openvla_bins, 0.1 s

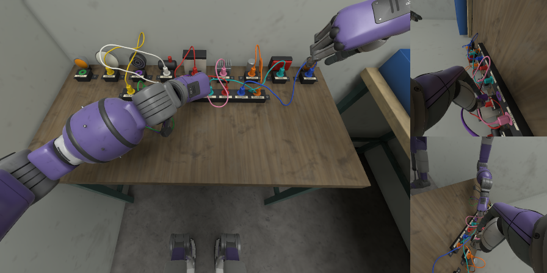R 239 -155 349, -4 6 100, -99 13 -5, 14, tips 15 27 124, 15 68 126, 6 43 74, -10 40 66. L -39 -163 534, -21 -45 87, -97 22 -12, 2, tips 17 -35 124, 16 -59 125, 7 -45 63, -10 -43 55. Base. Head 0 62. Camera 482, 0 -47 -88

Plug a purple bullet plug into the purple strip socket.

128 128 128 128 128 128 36 128 128 128 128 128 128 128 128 128 128 128 128 129 126 133 128 128 128 1 127 130 128 128 126 129 128 128 128 128 128 128 128 128 128 128 128
